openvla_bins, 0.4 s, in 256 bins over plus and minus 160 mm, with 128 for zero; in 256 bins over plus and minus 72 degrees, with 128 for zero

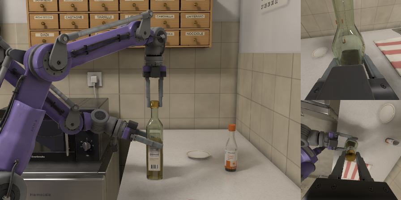R 15 14 1132, 1 99 15, 99 -3 13, 32. L 34 159 1152, 94 34 2, -4 16 -99, 62. Camera 466, -1 -99 -15

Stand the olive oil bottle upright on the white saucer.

128 128 128 128 129 128 192 128 128 128 128 128 128 164
